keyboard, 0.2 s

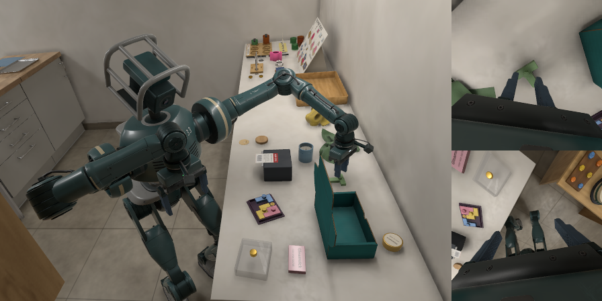R -175 606 632, 0 100 0, -77 0 -63, 110. L 352 802 920, 1 100 0, -75 1 -66, 34. Base. Camera 851, -6 58 81, 99 11 0

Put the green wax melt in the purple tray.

L> f1
